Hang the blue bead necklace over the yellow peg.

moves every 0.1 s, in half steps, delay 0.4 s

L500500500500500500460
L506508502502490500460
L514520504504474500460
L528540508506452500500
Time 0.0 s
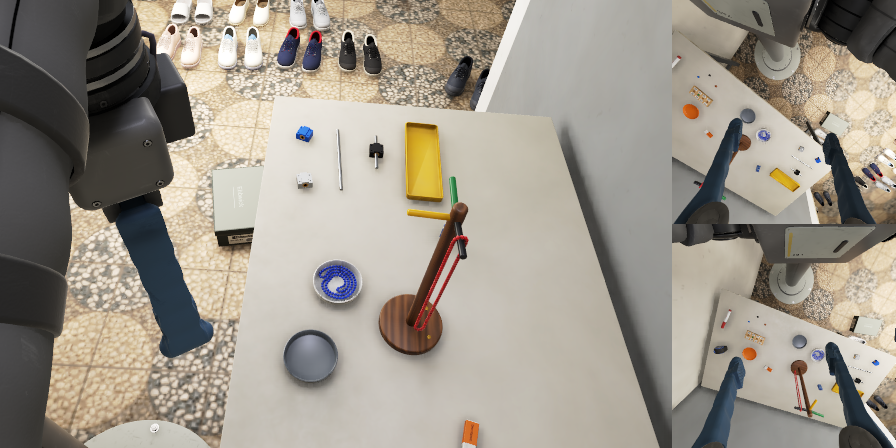C554 R473584301500600500451500587124e473552224 L440594362500600500451500587124e397566424

L540558510510430500460
L552572514512412500460
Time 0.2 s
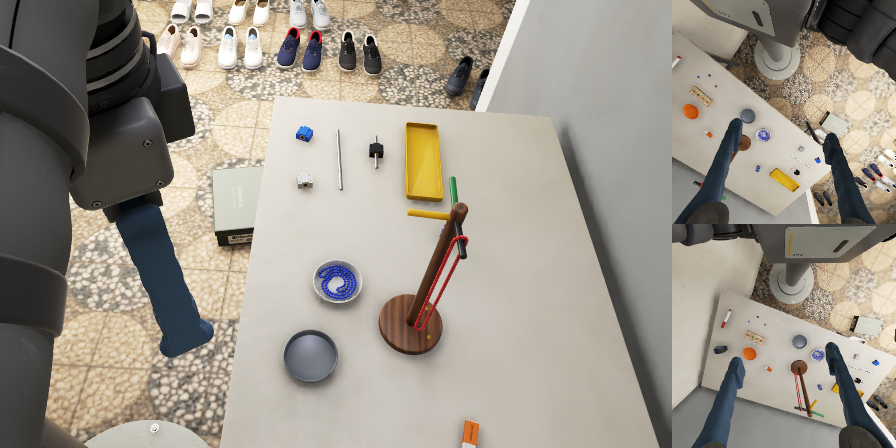C554 R473584301500600500451500587124e473552224 L440594362500600500450500587124e397566424

L560582515514398500460
L562590515516390500460
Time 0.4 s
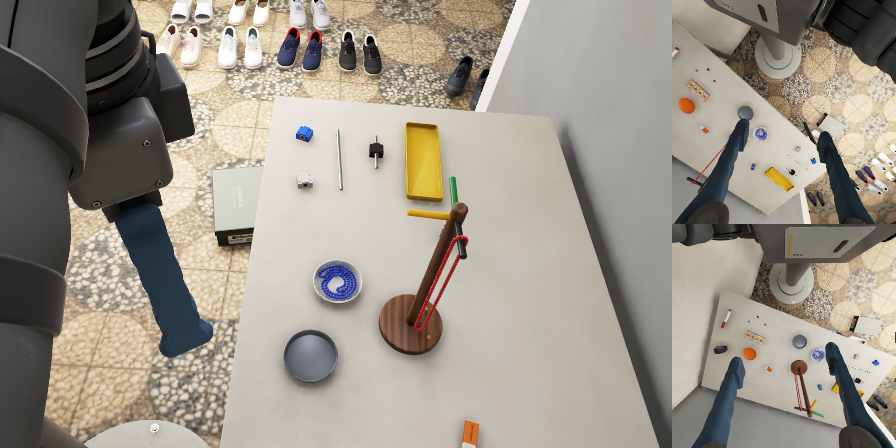C554 R473584301500600500451500587124e473552224 L441596363500600501443499582092e398567424

L564592515516386500475
L564592515516384500500
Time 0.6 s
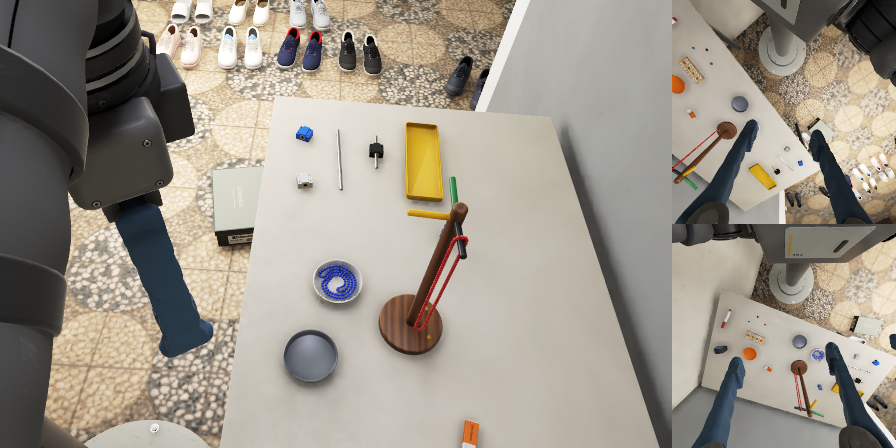C554 R473584301500600500451500587124e473552224 L445602363499600504427497568073e401568424

L564592515516384500500e572556497
L564592515518384500500e570564497
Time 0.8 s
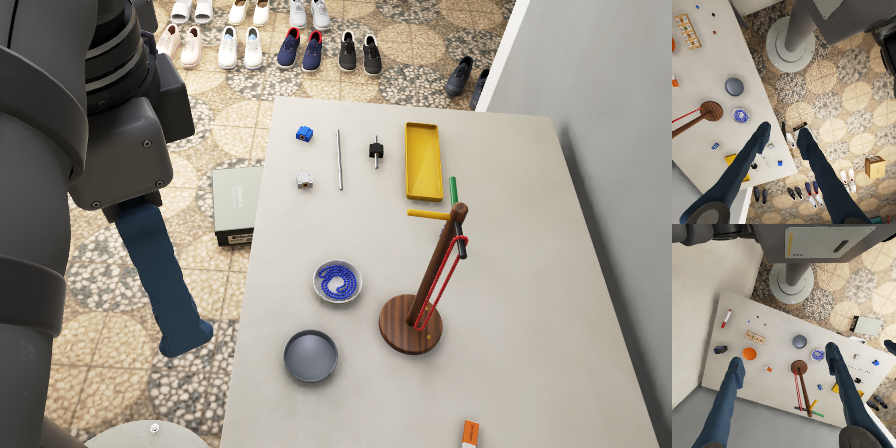C554 R473584301500600500451500587124e473552224 L450609365497600508410494542036e405571424

L562594515518384500500
L562592515518384498500
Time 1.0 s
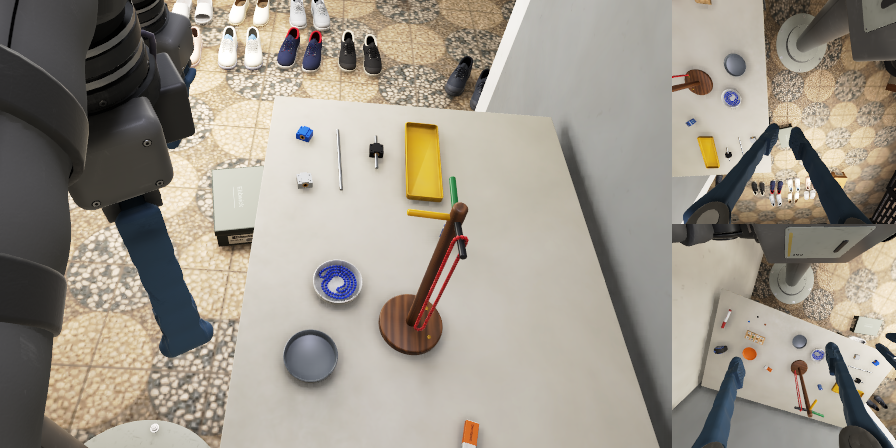C554 R473584301500600500451500587124e473552224 L454615366494599511402492518017e411574424

L562594513518384498500
L560594511512384502500
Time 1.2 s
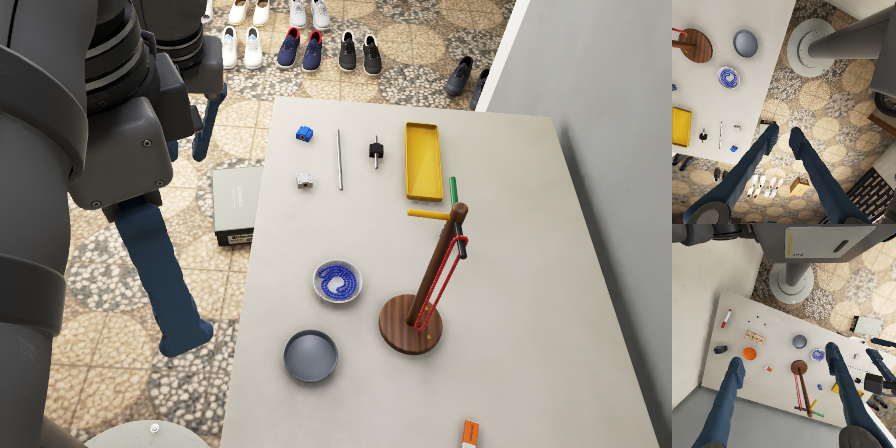C554 R473584301500600500451500587124e473552224 L460622367490599512402492483017e417578424

L558594510504386506500
L556594510498386510500e530618514
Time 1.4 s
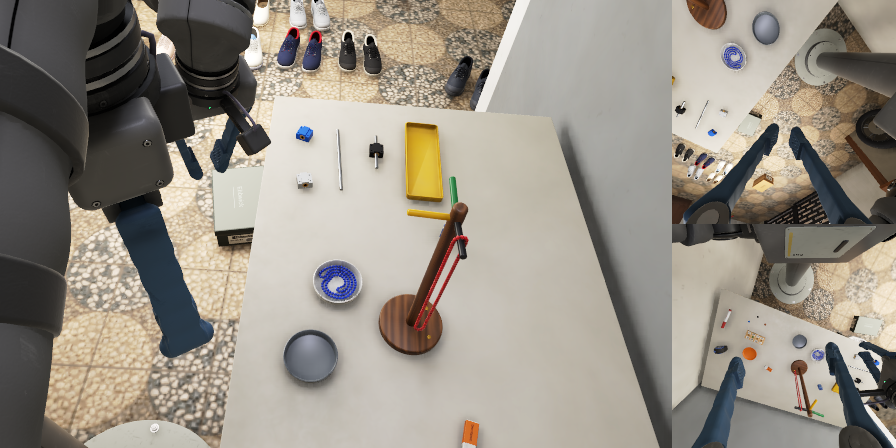C554 R473584301500600500451500587124e473552224 L466633369483598513418494443017e423584423

L556594510494384512500
L556596508492384512500
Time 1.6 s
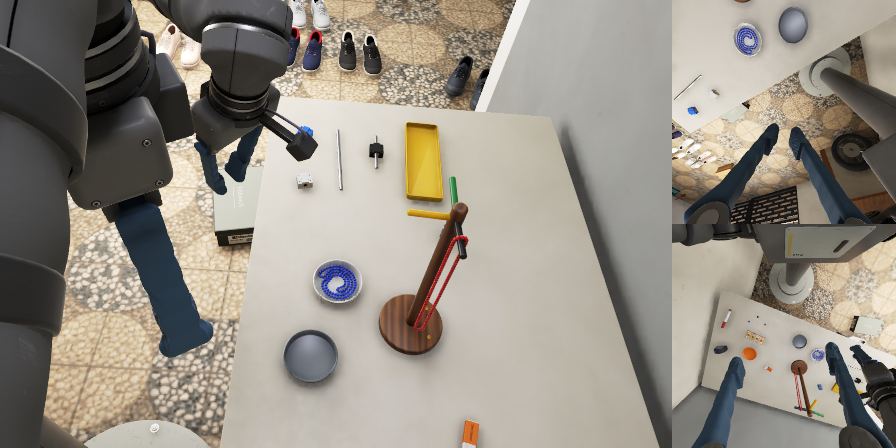C554 R473584301500600500451500587124e473552224 L472640370479597512442497419017e428590423

L556596508490384512500
L556596508490384512500
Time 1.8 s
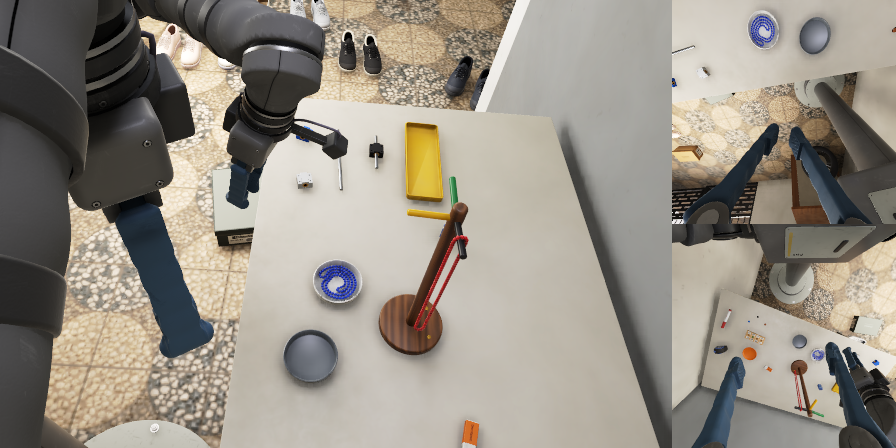C554 R473584301500600500451500587124e473552224 L475647370475597507465498406017e432598423

L558594508490384512500
L558594508490384512500e470636502
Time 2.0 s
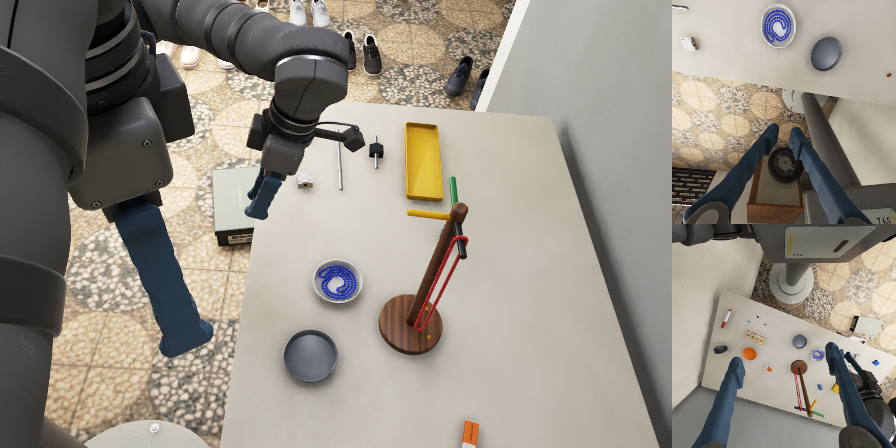C554 R473584301500600500451500587124e473552224 L480654371471596496498495400017e435608424

L560594509490384512500e464636496
L560594509490384512500
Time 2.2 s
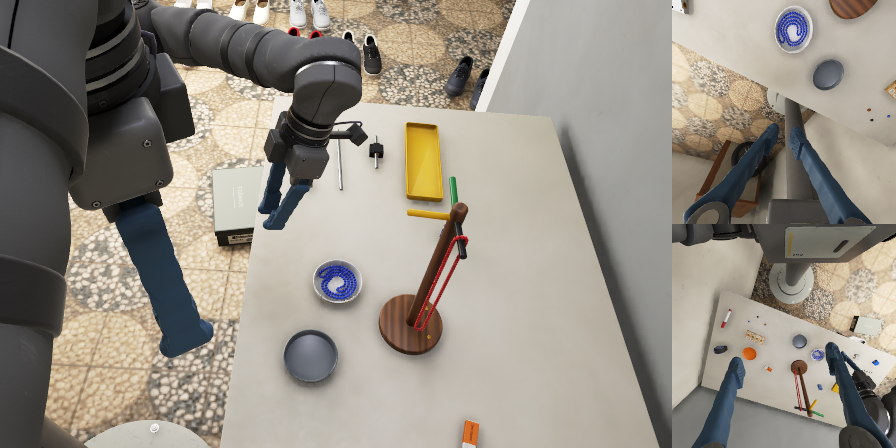C554 R473584301500600500451500587124e473552224 L486665372472594480540493409017e435619425

L560594511490386512500
L556594510492396510500
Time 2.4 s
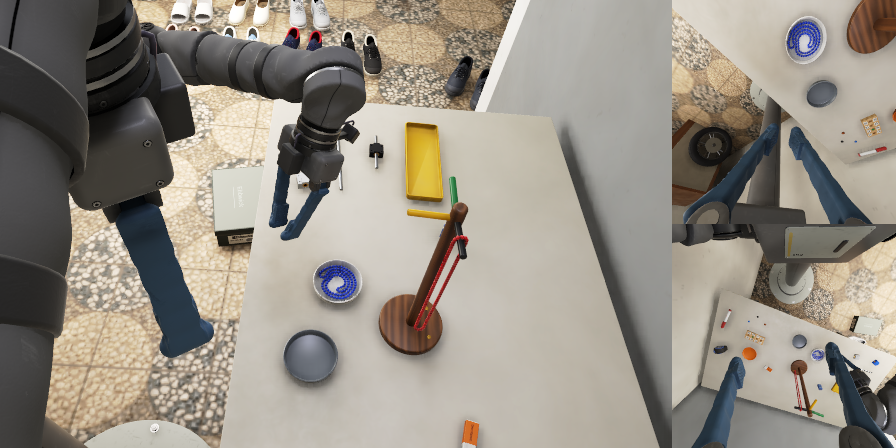C554 R473584301500600500451500587124e473552224 L490671372475592471562493422017e433631426

L552594510492412506500
L546594510494434502500
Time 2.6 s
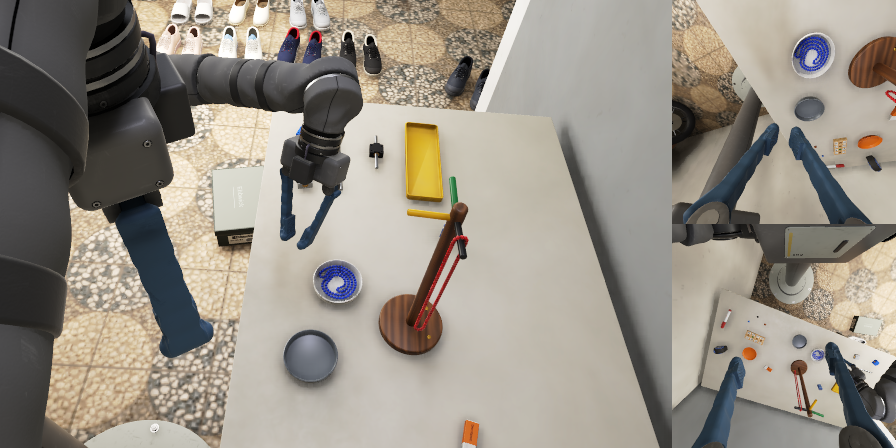C554 R473584301500600500451500587124e473552224 L497681373485590459589494456017e431642426

L542596508496452500500
L534588506498466498500e482564468
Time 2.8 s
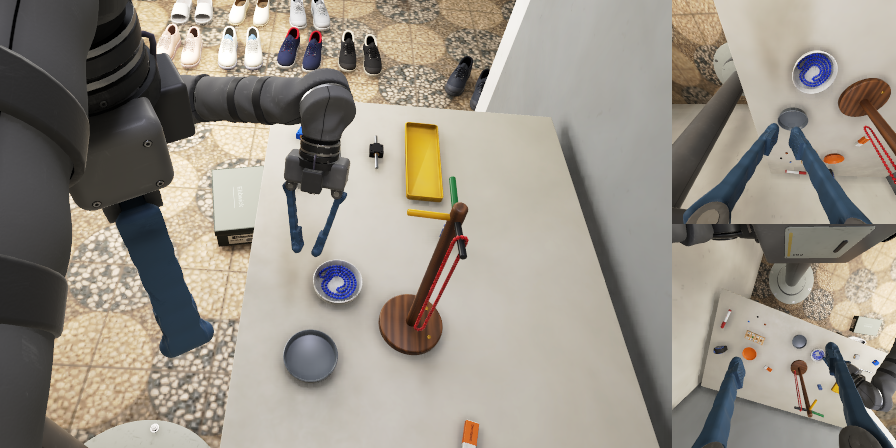C554 R473584301500600500451500587124e473552224 L502689374496589454599498488017e427653425

L528572504500476498500
L518548502500484498500
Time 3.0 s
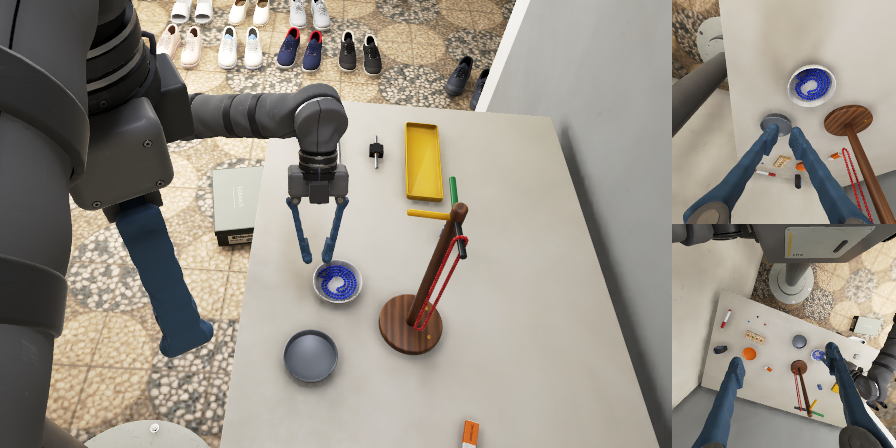C554 R473584301500600500451500587124e473552224 L506697375506588452599500513017e424662423

hold
hold
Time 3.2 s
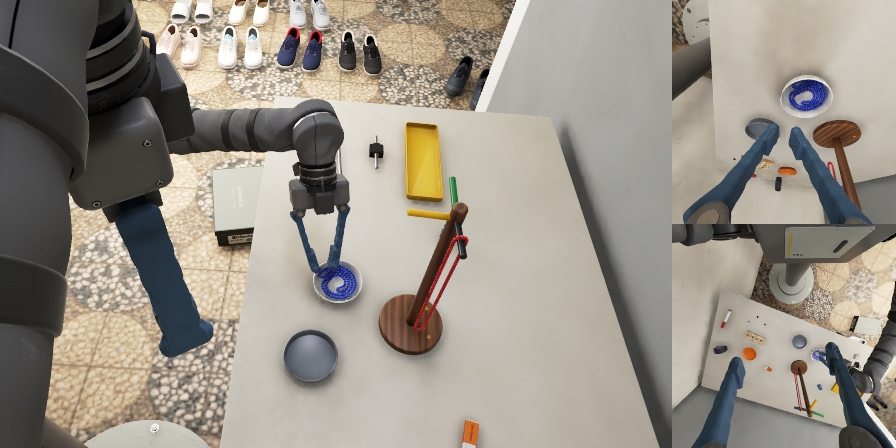C554 R473584301500600500451500587124e473552224 L508703376511587452597501524017e422668421

hold
L500500500
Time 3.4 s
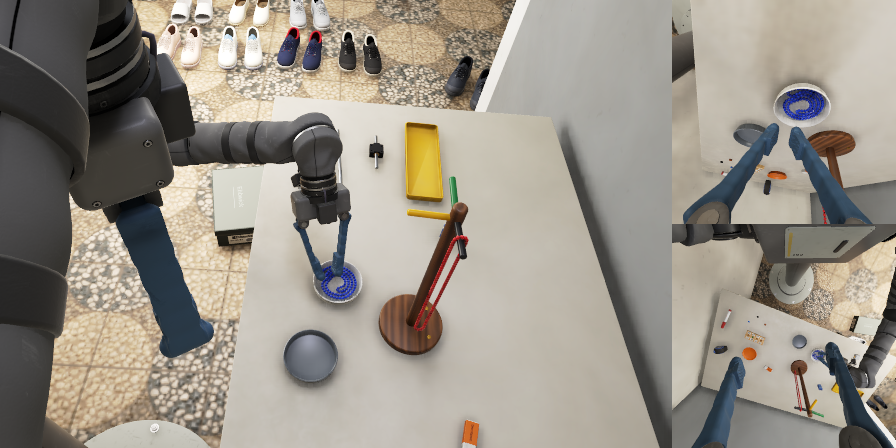C554 R473584301500600500451500587124e473552224 L511710376515587453595501532017e420673418

L500504500
L500508500
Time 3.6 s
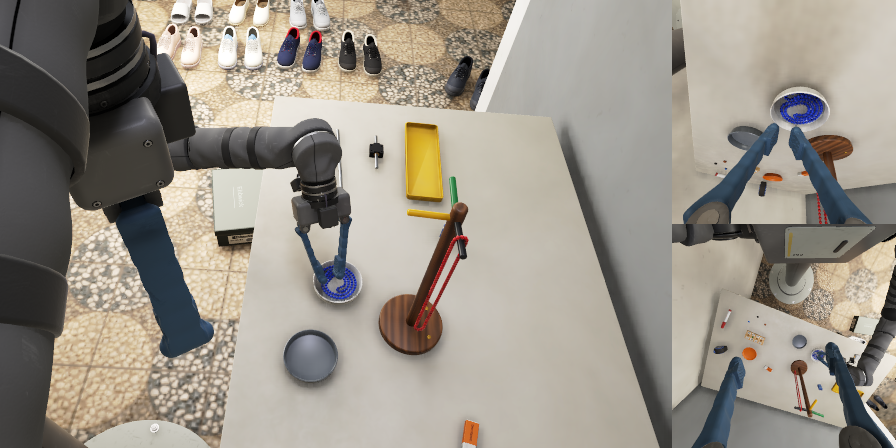C554 R473584301500600500451500587124e473552224 L512714376517587453594501535017e420675417

L500512500
L500512500
L500514500
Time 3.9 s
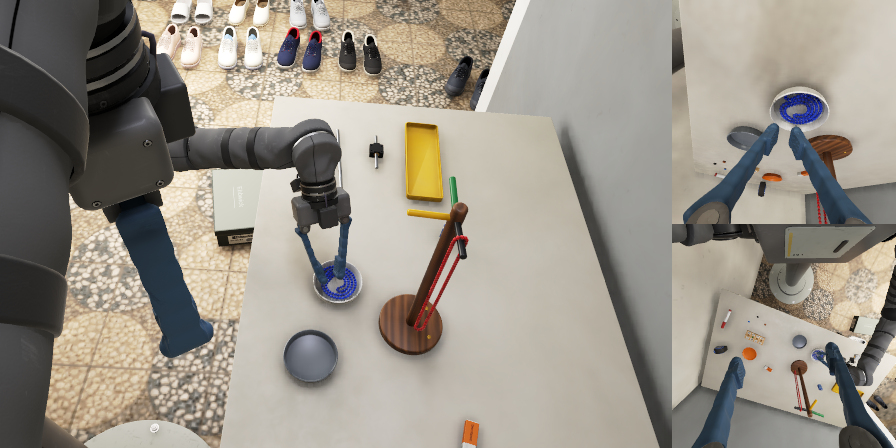C554 R473584301500600500451500587124e473552224 L512714376517587453594500535017e420675417

L502514500
L502514502
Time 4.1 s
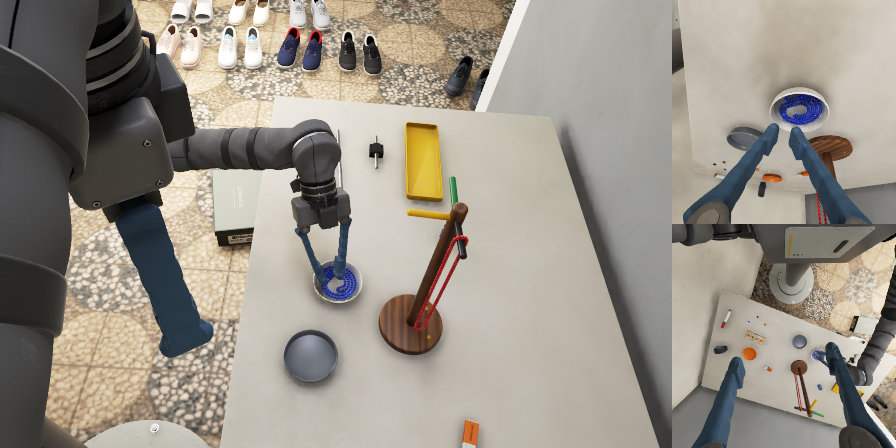C554 R473584301500600500451500587124e473552224 L512714376517587453594500535017e420675417

L502514502
L500514502
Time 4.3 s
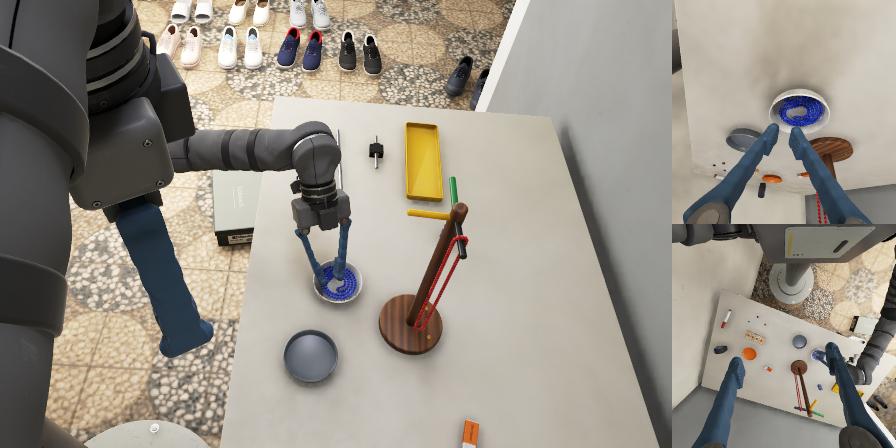C554 R473584301500600500451500587124e473552224 L512715376517587453594500535017e420675417

L500514500
L500514500500500498500
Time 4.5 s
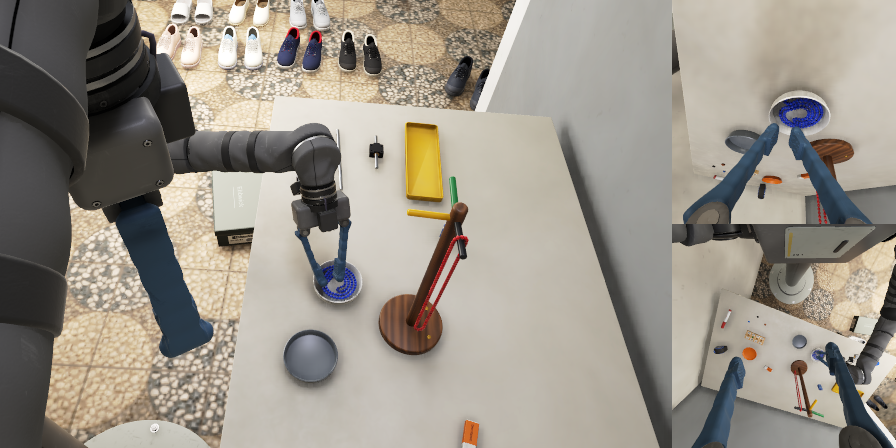C554 R473584301500600500451500587124e473552224 L512716376517587453594500535017e420676416

L500514500
L500512500
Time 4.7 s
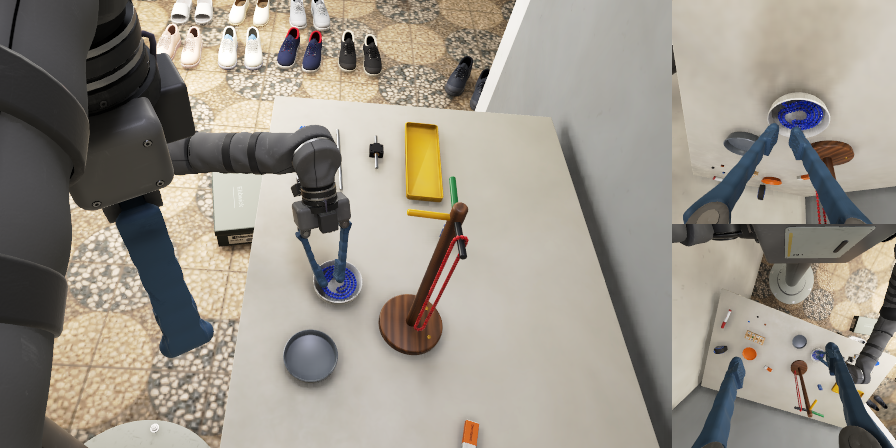C554 R473584301500600500451500587124e473552224 L512717376517587453594500535017e420676416

L502512500
L502512500
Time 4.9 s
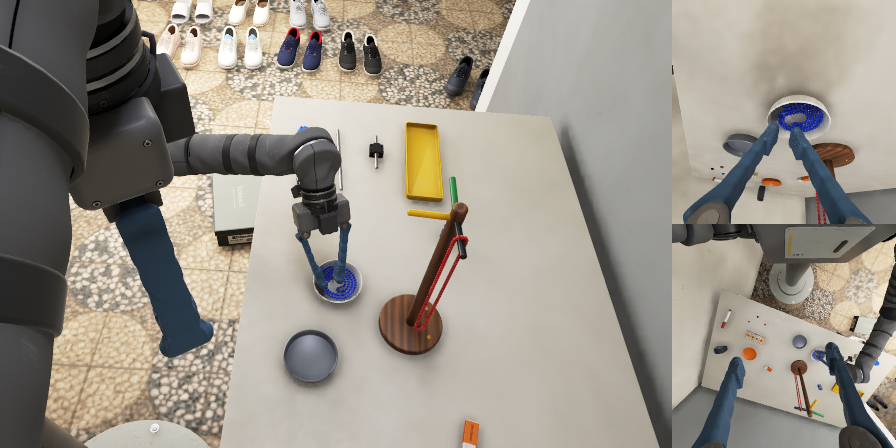C554 R473584301500600500451500587124e473552224 L512719376517587453594500535017e419677416

L500512500
L500510500
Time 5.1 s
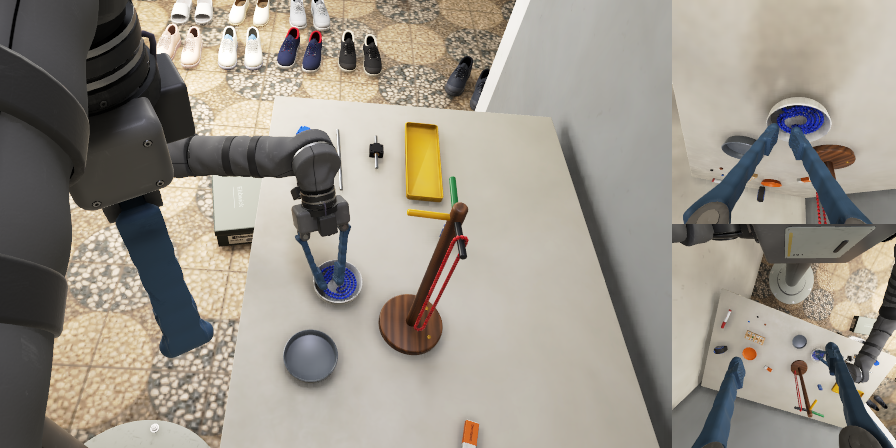C554 R473584301500600500451500587124e473552224 L512720376518587453594500535017e419677416

L500510500
L500510502
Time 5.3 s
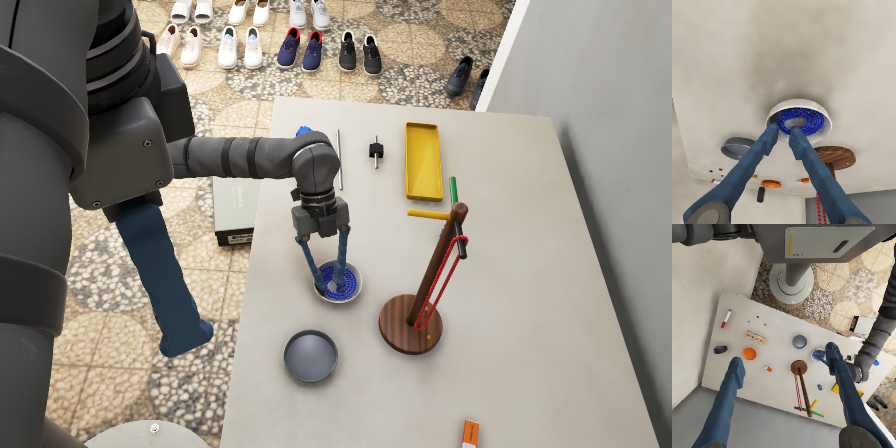C554 R473584301500600500451500587124e473552224 L513721376518587453594499535017e419678415

L500510502
L500500500
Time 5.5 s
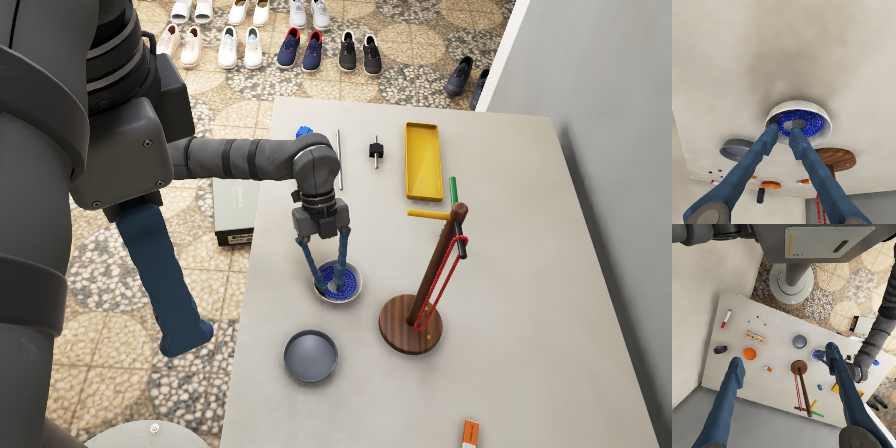C554 R473584301500600500451500587124e473552224 L513722376518587453594499535017e419678415

hold
hold
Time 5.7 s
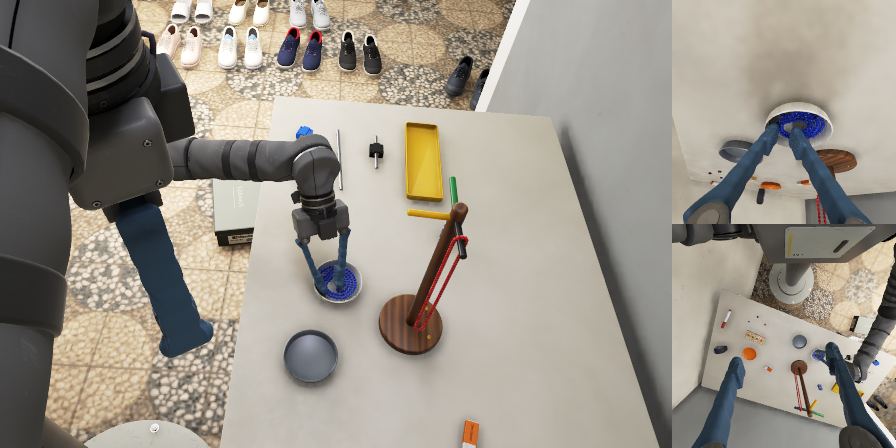C554 R473584301500600500451500587124e473552224 L513723376518587453594499535017e419678415

hold
hold
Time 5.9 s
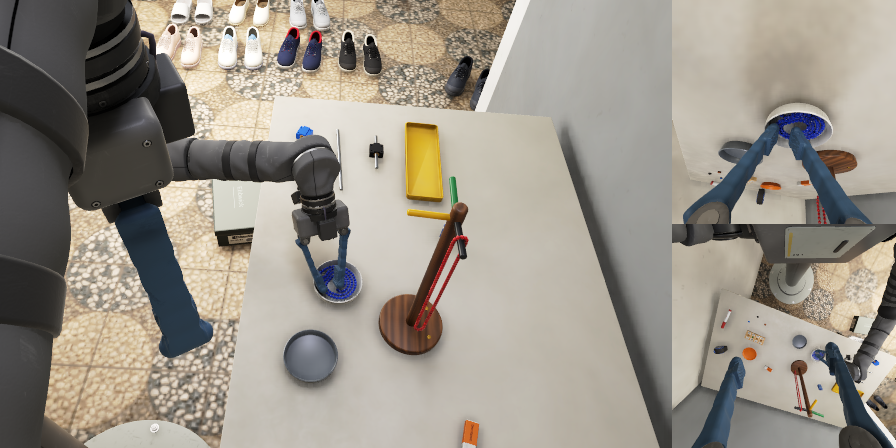C554 R472584301500600500451500587124e473552224 L513723376518586453594499535017e419678415

hold
L504502502
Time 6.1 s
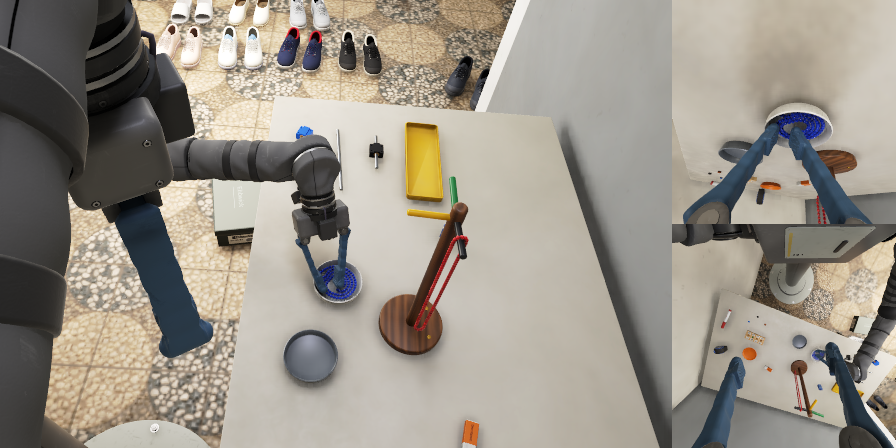C554 R473584301500600500451500587124e473552224 L513723376518587453594499535017e419678415

L508502504498502502500
L512502506
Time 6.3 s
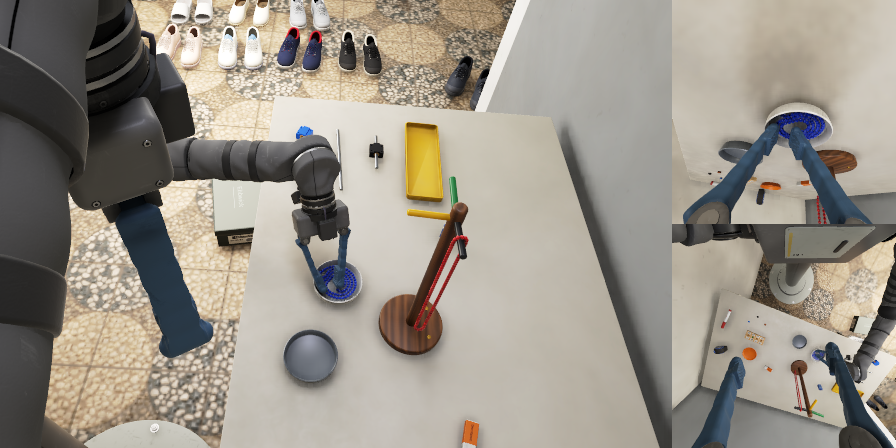C554 R473584301500600500451500587124e473552224 L513723376518587453594499535017e419678415

L512500506
L510500504
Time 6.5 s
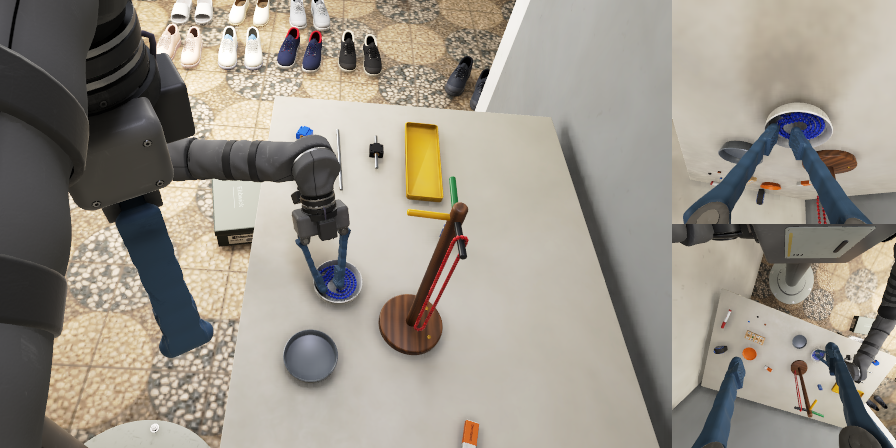C554 R473584301500600500451500587124e473552224 L513723376518587453594499535017e419678415

L504500502
L496500500
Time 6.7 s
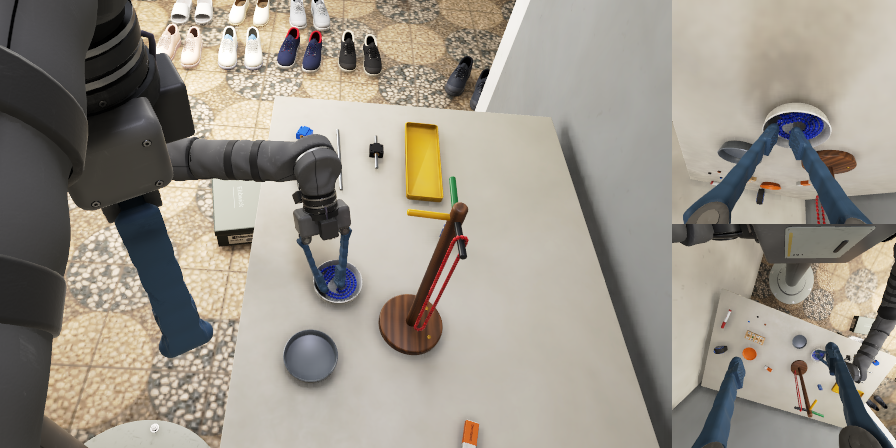C554 R472584301500600500451500587124e473552224 L513723377518586453594500535017e419678415

L488500500
L486504500
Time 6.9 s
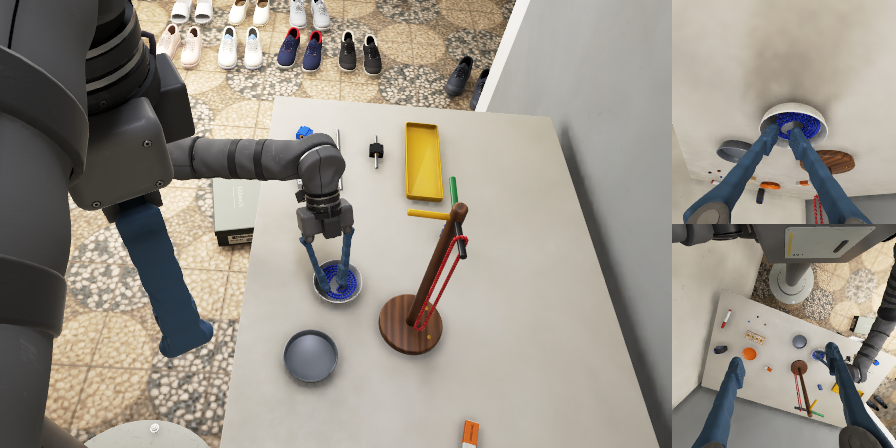C554 R473584301500600500451500587124e473552224 L514723377517586452594501534017e421677414

L488506500
L492508500
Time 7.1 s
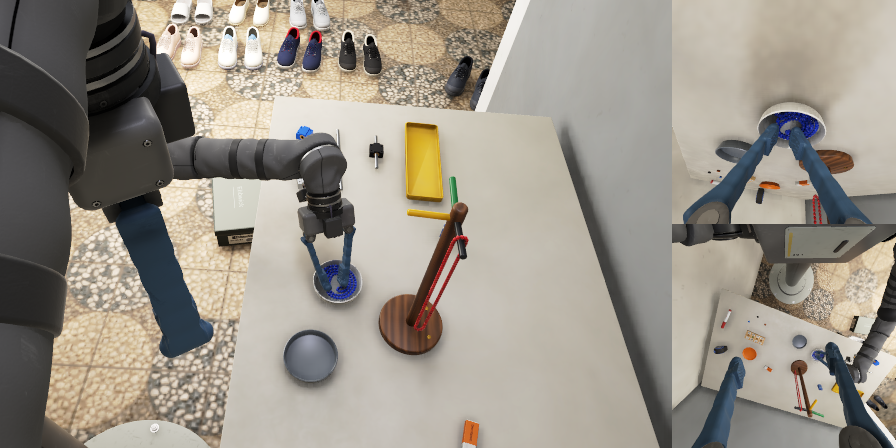C554 R473584301500600500451500587124e473552224 L515723377517586452594501534017e421677414

L496510500
hold
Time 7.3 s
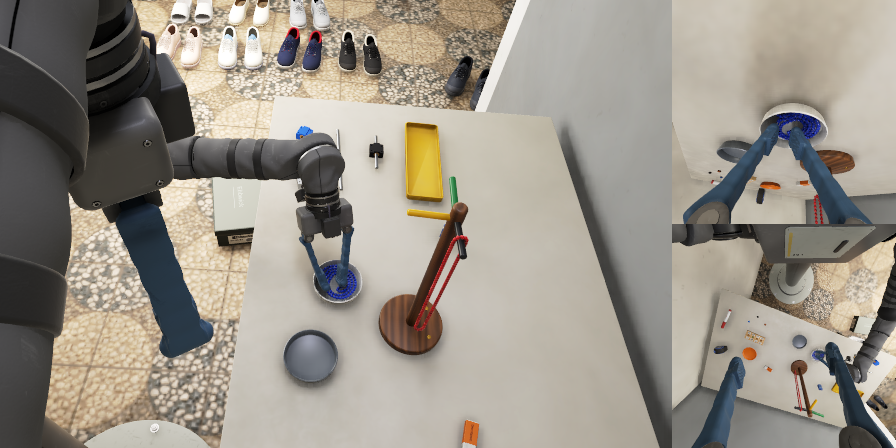C554 R473584301500600500451500587124e473552224 L514723377517586452594500534017e420677415

L498510500
hold
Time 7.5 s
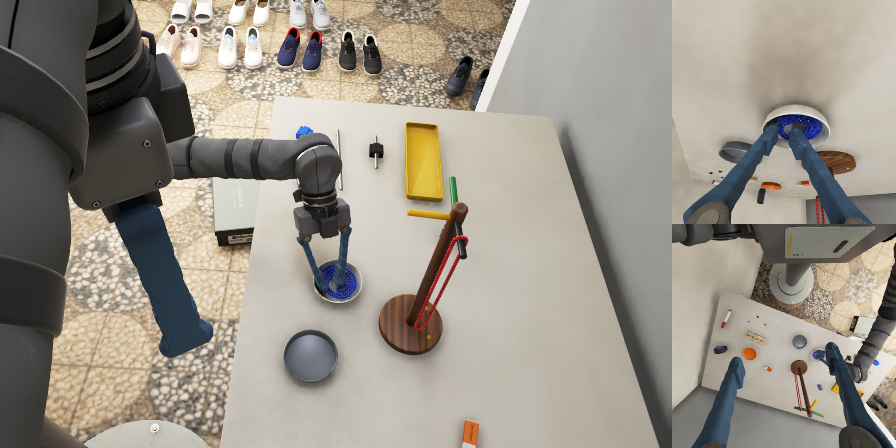C554 R473584301500600500451500587124e473552224 L513723377517586452594500534017e419678415

hold
L498510500
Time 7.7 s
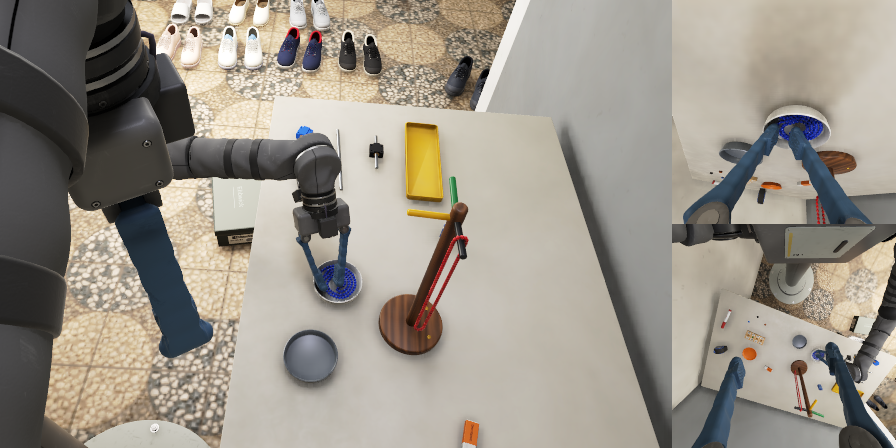C554 R473584301500600500451500587124e473552224 L513723377517586452594500534017e419678415

hold
L498508500
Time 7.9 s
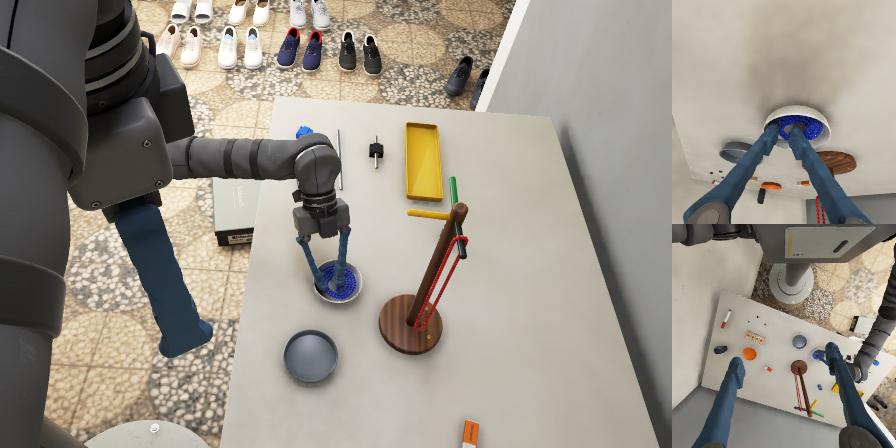C554 R472584301500600500451500587124e473552224 L513723377517586452594500534017e419678415

L500502500
L500496500
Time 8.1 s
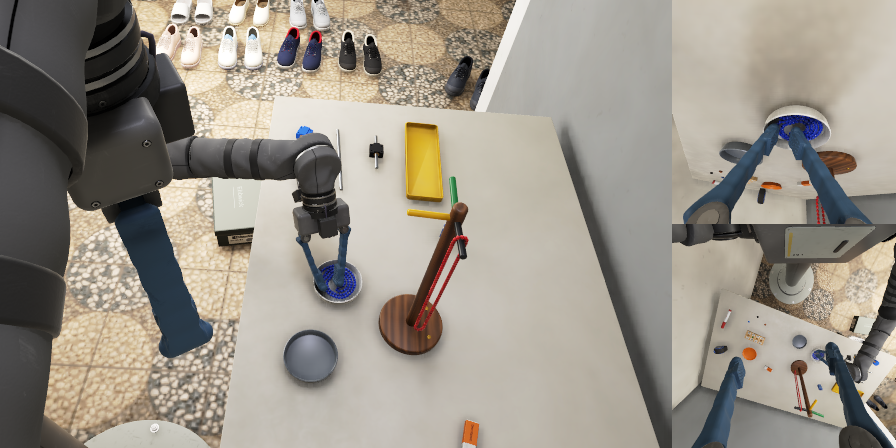C554 R472584301500600500451500587124e473552224 L513723377517586452594500534017e419678415

L498494500
L496494500
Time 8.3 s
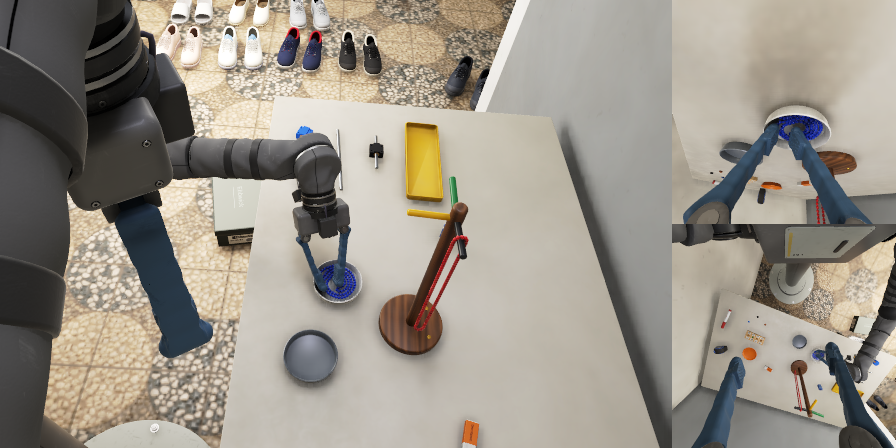C554 R472584301500600500451500587124e473552224 L513723377517586452594500534017e419678415

L496496500
L496498498
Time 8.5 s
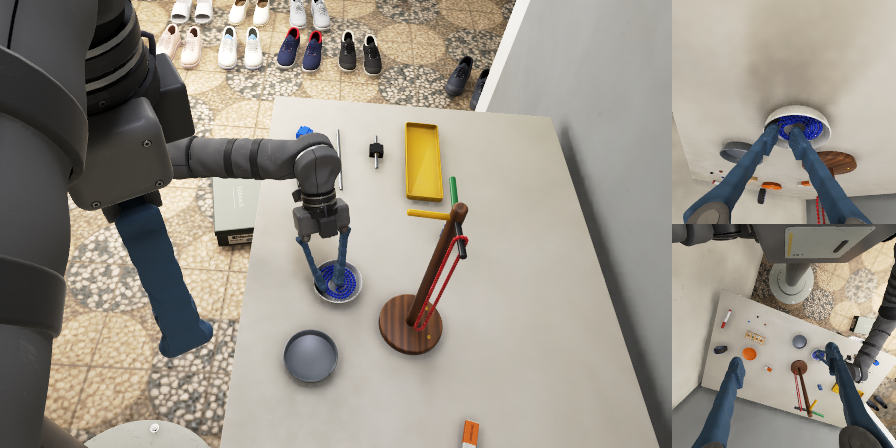C554 R473584301500600500451500587124e473552224 L513723377517586452594500534017e419678415

hold
hold
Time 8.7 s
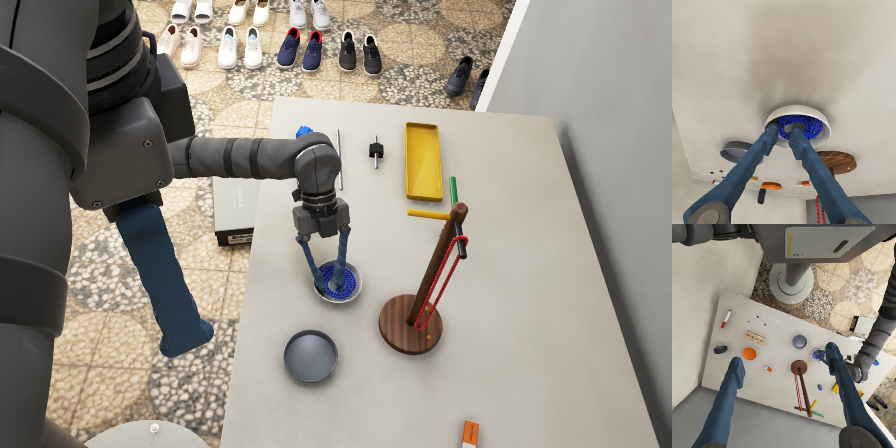C554 R473584301500600500451500587124e473552224 L512723377517586452594501534017e419677415

hold
L500502500
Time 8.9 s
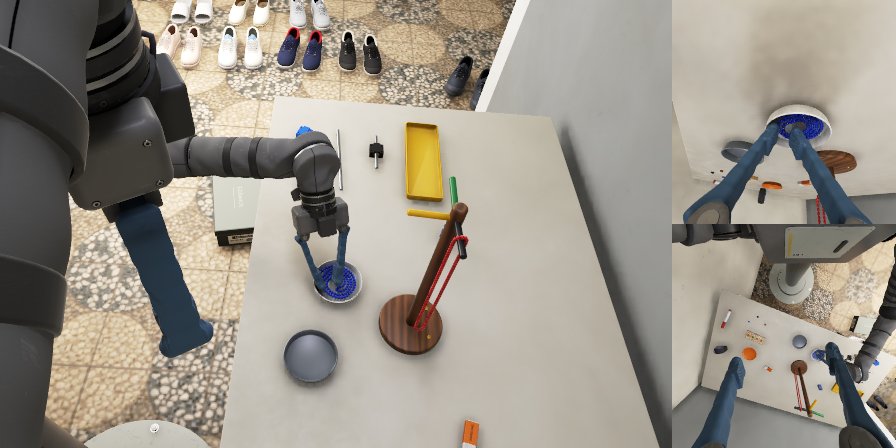C554 R473584301500600500451500587124e473552224 L512722378517586452594500534017e419677416

L500504500502498500500
L500506500
L500506498
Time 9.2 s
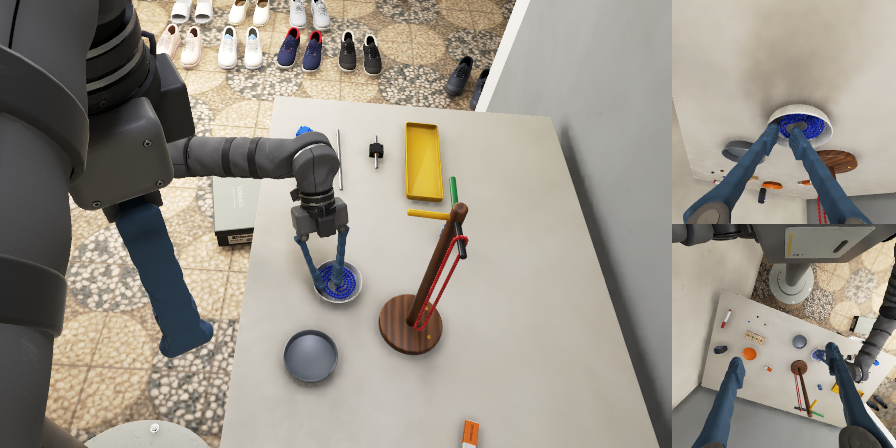C554 R473584301500600500451500587124e473552224 L512722377517586452594500534017e418678416

L500508498
L500508500
L500508500
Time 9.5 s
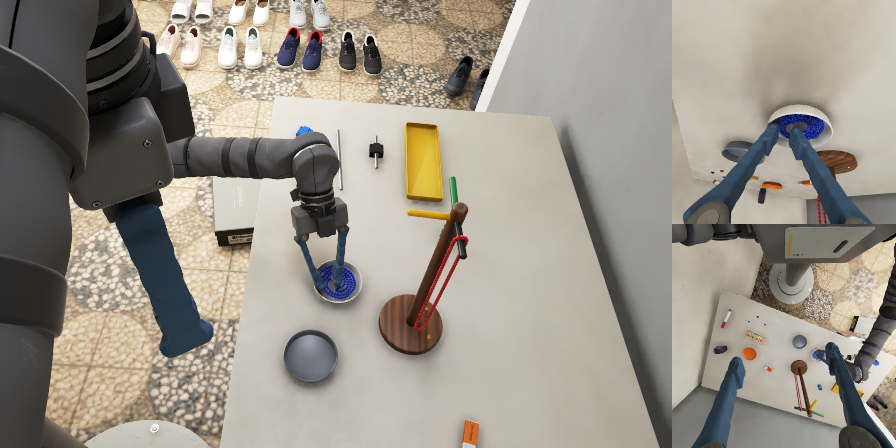C554 R473584301500600500451500587124e473552224 L512723377517586453594500534017e418678416

L500500500
hold
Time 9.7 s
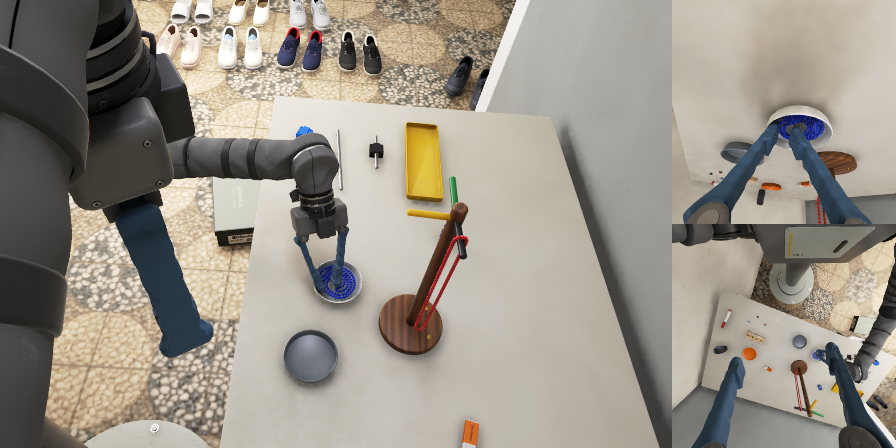C554 R473584301500600500451500587124e473552224 L512723377517587453594500535017e418678416

hold
hold
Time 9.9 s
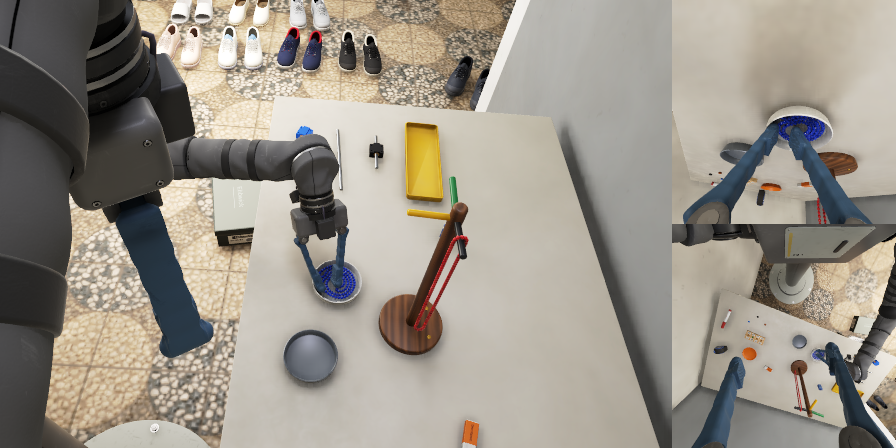C554 R473584301500600500451500587124e473552224 L512723377517587453594500535017e418678415

hold
hold
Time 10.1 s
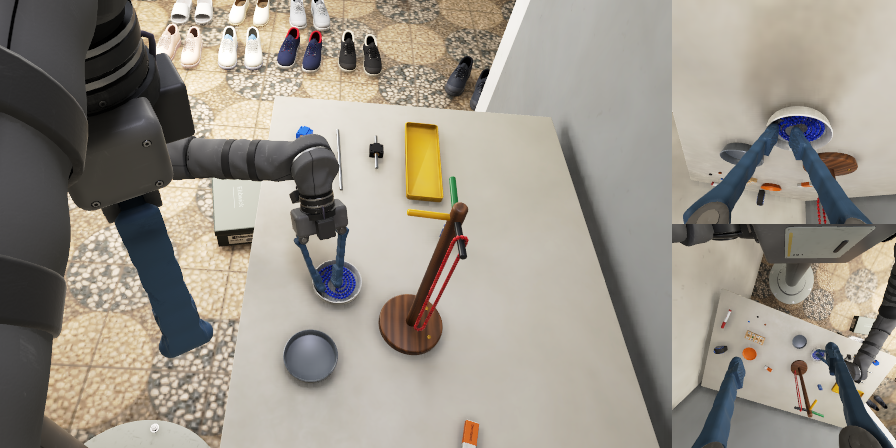C554 R473584301500600500451500587124e473552224 L512723377517587453594500535017e418678415

L504500502
L508502504
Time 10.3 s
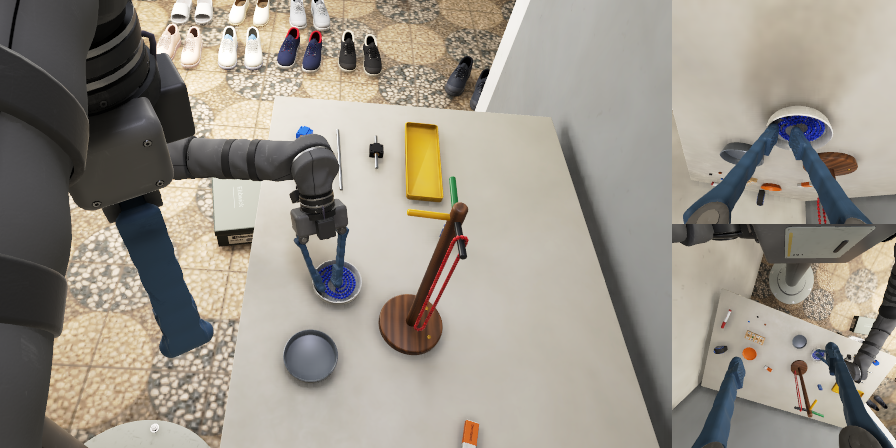C554 R473584301500600500451500587124e473552224 L512723377517587453594500535017e418678415

L510502504
L510500504
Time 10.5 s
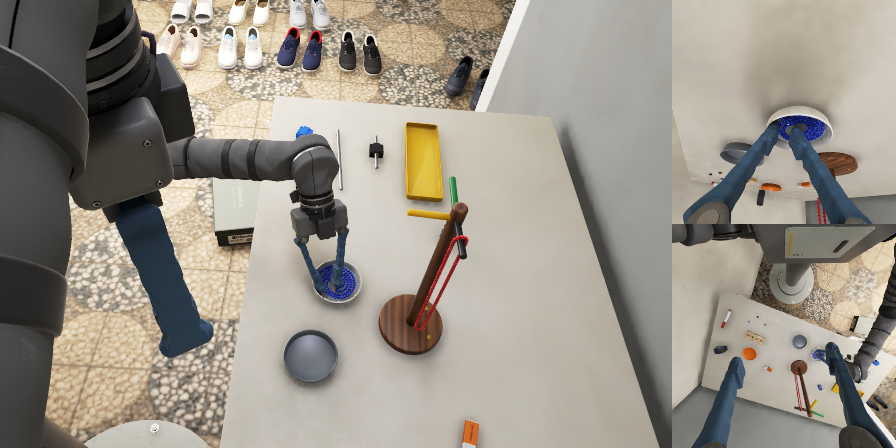C554 R473584301500600500451500587124e473552224 L512723377517587453594500535017e418678415

L508500504
L504498502
